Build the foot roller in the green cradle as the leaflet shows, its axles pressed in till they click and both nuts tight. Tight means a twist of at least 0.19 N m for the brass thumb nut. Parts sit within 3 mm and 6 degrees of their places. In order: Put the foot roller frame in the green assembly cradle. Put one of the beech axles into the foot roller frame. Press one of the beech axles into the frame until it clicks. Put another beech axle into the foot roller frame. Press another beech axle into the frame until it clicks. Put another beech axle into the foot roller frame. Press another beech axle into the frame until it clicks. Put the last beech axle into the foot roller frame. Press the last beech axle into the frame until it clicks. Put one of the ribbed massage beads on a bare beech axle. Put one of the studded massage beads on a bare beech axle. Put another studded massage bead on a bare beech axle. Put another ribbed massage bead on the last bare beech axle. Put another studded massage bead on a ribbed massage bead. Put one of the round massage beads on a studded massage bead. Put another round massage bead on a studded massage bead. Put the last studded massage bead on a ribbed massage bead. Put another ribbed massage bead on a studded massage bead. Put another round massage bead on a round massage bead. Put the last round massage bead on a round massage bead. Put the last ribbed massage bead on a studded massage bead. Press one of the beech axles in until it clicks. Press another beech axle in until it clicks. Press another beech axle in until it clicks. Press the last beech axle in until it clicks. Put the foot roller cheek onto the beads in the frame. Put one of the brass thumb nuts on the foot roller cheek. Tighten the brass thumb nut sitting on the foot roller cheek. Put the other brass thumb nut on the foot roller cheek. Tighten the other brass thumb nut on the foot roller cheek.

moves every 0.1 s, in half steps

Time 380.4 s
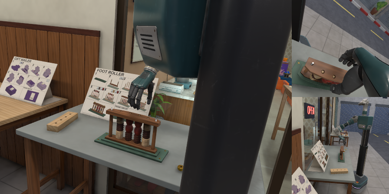C517 R507573468502600503437504423067t515506625i521588626m504588625r488588622l472590609e591527450

R580510485500560500500
R554510490500542500500
R528508493500524500500
hold
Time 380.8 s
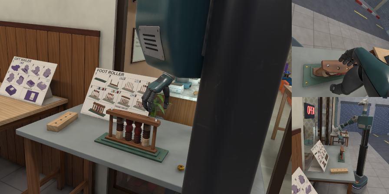C517 R520575466503600502416503446067t515506625i521588626m504588625r488588622l472590609e608525441

hold
R499500497
hold
hold
hold
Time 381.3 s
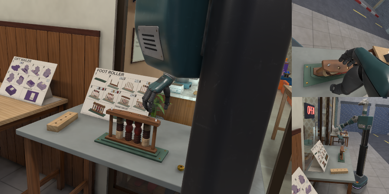C517 R520575466503600502415503448067t515506625i521588626m504588625r488588622l472590609e609525441

R500500496
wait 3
B500502498
B502509494
B506521487
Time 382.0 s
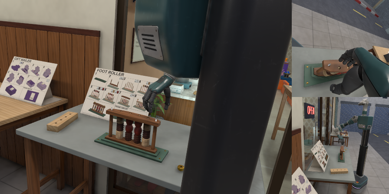C517 R520575466503600502414503448067t515506625i521588626m504588625r488588622l472590609e608525440

B509533479
B512544472
B515552467
B518559463
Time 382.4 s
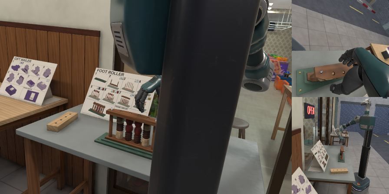C517 R510575464503600502411503455067t515506625i521588626m504588625r488588622l472590609e597525433

B519563460
B520566458
B520567457
B520566458
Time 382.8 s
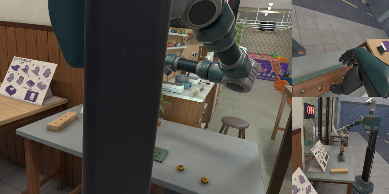C517 R496575465503600501406503466067t515506625i521588626m504588625r488588622l472590609e577525423

B518562460
B517557463
B515550468
B512541473
